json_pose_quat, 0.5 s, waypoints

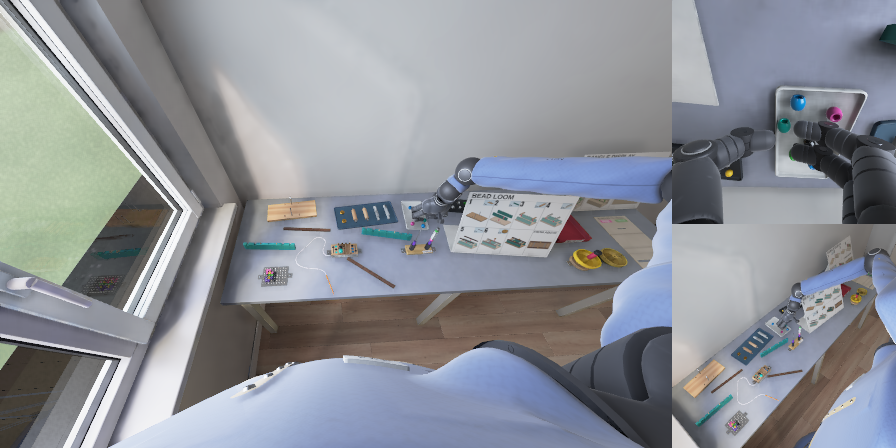R 762 -488 25, 30 -4 -95, 12 99 -1, 19, tips 0 -21 159, 15 20 160, -15 19 160. Camera 130 -15 845, 61 -5 -79, -9 -100 -1
{"arm": {"position": [0.762, -0.488, 0.025], "rotation": [0.151, 0.057, 0.987, -0.011], "gripper": 0.019, "thumb": [0.000, -0.021, 0.159], "index": [0.015, 0.020, 0.160], "middle": [-0.015, 0.019, 0.160]}}

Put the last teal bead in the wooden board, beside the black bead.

{"arm": {"position": [0.763, -0.488, 0.015], "rotation": [0.155, 0.053, 0.986, -0.010], "thumb": [0.000, -0.020, 0.159], "middle": [-0.015, 0.020, 0.160]}}
